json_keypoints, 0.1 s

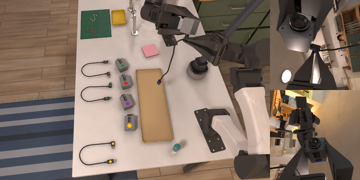R 141 48 389, -43 84 32, -32 -48 82, 45. L 186 100 390, 92 -37 11, 28 45 -85, 6. Camera 453 488 859, -12 -47 -87, -97 24 1
{"right": {"points": [192.7, -53.3, 350.8, 151.2, 63.2, 363.1, 130.4, 32.4, 415.8]}, "left": {"points": [74.8, 144.7, 376.7, 189.2, 106.0, 378.9, 182.0, 94.6, 400.7]}}

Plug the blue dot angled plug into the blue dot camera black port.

{"right": {"points": [193.1, -52.3, 349.9, 150.1, 61.7, 366.7, 132.5, 35.7, 410.9]}, "left": {"points": [75.3, 145.1, 376.5, 189.0, 105.7, 381.1, 183.3, 96.5, 397.9]}}
